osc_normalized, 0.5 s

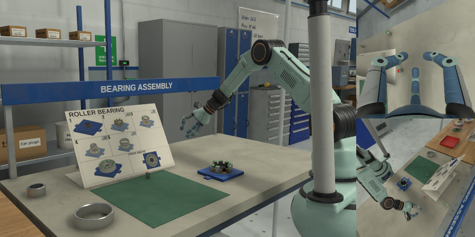R 700 -49 994, 60 34 -73, -45 -61 -65, 38, tips 0 -27 147, 23 14 147, -24 13 146. Base. Camera -411 1052 1327, 72 -67 -17, -68 -73 1

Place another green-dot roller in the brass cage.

[0.462, 0.528, -0.058, 0.324, -0.169, -0.171, 0.46, 0.000, 0.000, 0.000, 0.000, 0.000, 0.000, 0.000, 0.000, 0.000, 0.000, 0.000, 0.000]
